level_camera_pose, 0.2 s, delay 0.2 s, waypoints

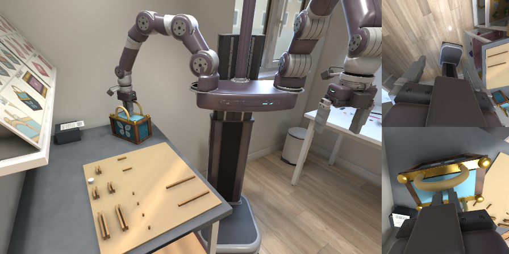R -333 431 1014, 1 100 -1, 85 -1 -52, 18. L 416 253 502, 0 100 0, -100 0 -1, 94. Base. Camera 578, 1 45 89, 100 -1 0
R417608504501600499585499448018 L604563376500600500400500499094 B500500500

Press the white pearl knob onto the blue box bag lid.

R416586497500600500585500448021
